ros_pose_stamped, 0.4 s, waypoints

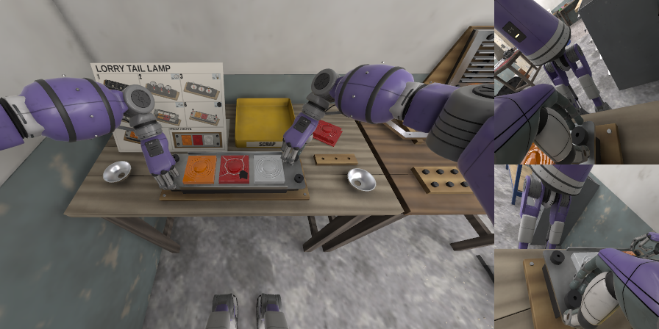R 471 -155 57, 0 -1 -100, -69 72 -1, 32, tips 15 23 125, 24 70 125, 6 70 126, -10 40 66. L 386 235 57, 0 -2 -100, 90 44 -1, 32, tips 14 -23 124, 24 -70 125, 6 -70 125, -10 -40 66. Base. Head 0 54. Camera 113 0 512, 58 0 -81, 0 -100 0
right_pose: {position: {x: 0.4707, y: -0.1549, z: 0.0570}, orientation: {x: 0.374, y: -0.927, z: 0.006, w: 0.002}}
right_gripper: {position: 0.0319}
right_thumb: {thumb_x: 0.0149, thumb_y: 0.0232, thumb_z: 0.1245}
right_index: {index_x: 0.0238, index_y: 0.0702, index_z: 0.1253}
right_middle: {middle_x: 0.0060, middle_y: 0.0701, middle_z: 0.1256}
right_ring: {ring_x: -0.0101, ring_y: 0.0404, ring_z: 0.0657}
left_pose: {position: {x: 0.3860, y: 0.2352, z: 0.0573}, orientation: {x: 0.527, y: 0.850, z: -0.009, w: 0.005}}
left_gripper: {position: 0.0322}
left_thumb: {thumb_x: 0.0144, thumb_y: -0.0228, thumb_z: 0.1239}
left_index: {index_x: 0.0240, index_y: -0.0699, index_z: 0.1251}
left_middle: {middle_x: 0.0060, middle_y: -0.0703, middle_z: 0.1248}
left_ring: {ring_x: -0.0101, ring_y: -0.0403, ring_z: 0.0660}
base: {forward: 0.0000, left: 0.0000, turn_left: 0.000}
head: {pan: -0.001, tilt: 0.948}

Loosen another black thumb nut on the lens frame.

right_pose: {position: {x: 0.4700, y: -0.1555, z: 0.0573}, orientation: {x: -0.064, y: -0.998, z: 0.002, w: -0.001}}
right_gripper: {position: 0.0321}
right_thumb: {thumb_x: 0.0148, thumb_y: 0.0239, thumb_z: 0.1244}
right_index: {index_x: 0.0237, index_y: 0.0702, index_z: 0.1257}
right_middle: {middle_x: 0.0062, middle_y: 0.0708, middle_z: 0.1253}
right_ring: {ring_x: -0.0101, ring_y: 0.0406, ring_z: 0.0649}
left_pose: {position: {x: 0.3864, y: 0.2368, z: 0.0567}, orientation: {x: 0.844, y: 0.537, z: -0.001, w: 0.001}}
left_thumb: {thumb_x: 0.0146, thumb_y: -0.0222, thumb_z: 0.1242}
left_index: {index_x: 0.0241, index_y: -0.0695, index_z: 0.1251}
left_middle: {middle_x: 0.0060, middle_y: -0.0704, middle_z: 0.1249}
left_ring: {ring_x: -0.0101, ring_y: -0.0404, ring_z: 0.0661}
base: {forward: 0.0001, left: -0.0001, turn_left: 0.000}
head: {pan: -0.001, tilt: 0.946}
